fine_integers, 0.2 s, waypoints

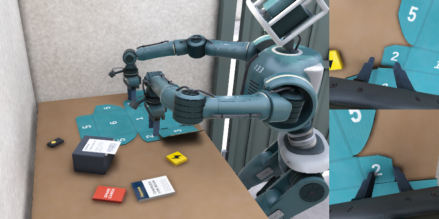R 640 -237 14, -3 6 -100, 48 -87 -7, 45. L 480 79 57, 3 -7 -100, 46 -88 8, 46. Base. Camera 273 1229 756, 13 -88 -47, -99 -15 1
63993,-23650,1423,-29771,-7651,189,4482,47964,7880,5739,29771,7314,252,4566,0,0,0

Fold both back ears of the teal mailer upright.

63978,-23634,1225,-29725,-7653,197,4493,48229,6979,4839,29730,7333,321,4566,-5,-4,0
